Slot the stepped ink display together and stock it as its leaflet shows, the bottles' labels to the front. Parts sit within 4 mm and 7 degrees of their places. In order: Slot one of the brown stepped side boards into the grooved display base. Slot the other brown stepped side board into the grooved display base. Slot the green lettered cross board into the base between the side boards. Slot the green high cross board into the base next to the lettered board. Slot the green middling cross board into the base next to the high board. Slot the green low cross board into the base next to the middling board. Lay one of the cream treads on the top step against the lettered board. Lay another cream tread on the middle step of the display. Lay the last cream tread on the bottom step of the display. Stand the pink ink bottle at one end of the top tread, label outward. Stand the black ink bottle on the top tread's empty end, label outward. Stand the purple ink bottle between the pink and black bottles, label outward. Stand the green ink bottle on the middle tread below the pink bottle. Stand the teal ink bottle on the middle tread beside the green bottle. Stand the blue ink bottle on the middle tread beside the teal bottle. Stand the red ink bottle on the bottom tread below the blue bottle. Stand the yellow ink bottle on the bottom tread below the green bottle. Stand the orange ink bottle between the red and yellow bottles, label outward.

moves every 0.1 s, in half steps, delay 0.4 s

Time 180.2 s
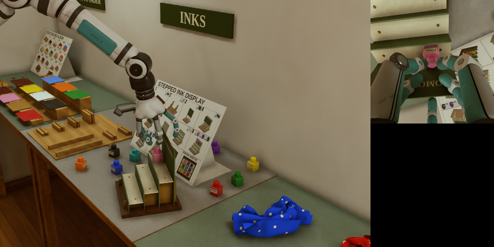C523 R476639555517598505569484570057t500475647i523492647m512516646r462553646l477492647e379523558

hold
hold
hold
Rm503503500
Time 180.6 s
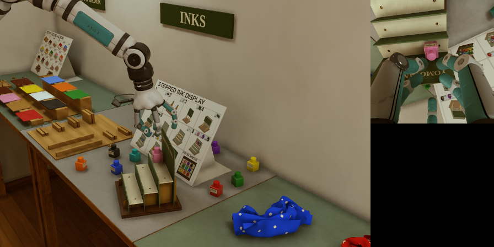C523 R475633555517598505569484570058t500475647i523492647m512517646r462553646l477492647e376521559

hold
hold
hold
hold
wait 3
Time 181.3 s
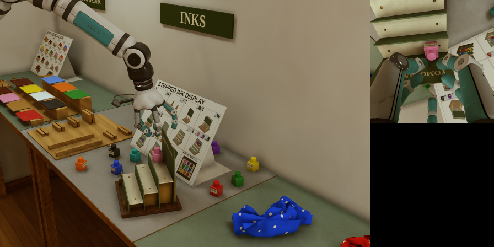C523 R475633555517598505569484570060t500475647i523492647m515520646r462553646l477492647e376521558

hold
R496482501
R491470508500496500500
R476474530500488500500
R459488551498480501500
R451508560498476501500
R448526563500474500500
R445542568500472500500
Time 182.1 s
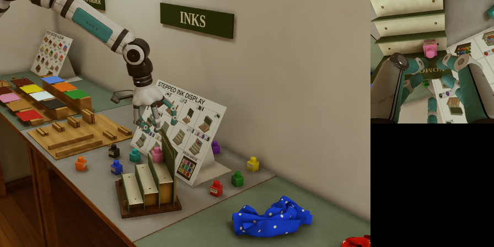C523 R474629556517598506568484572060t500475647i523492647m515520646r462553646l477492647e375519559

R441548574498468501500
R438550576498468501500
R438550576500468500500
R438550576500468500500
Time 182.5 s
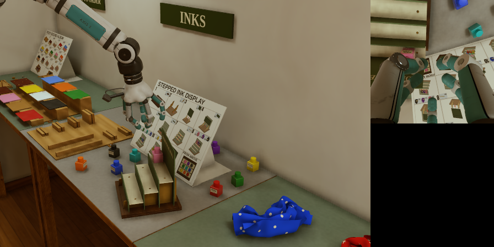C523 R465632568516598508556485582060t500475647i523492647m515520646r462553646l477492647e370514563

R438550576500468500500
R438550579502468499500
R438550576502468499500
R442548571502470499500
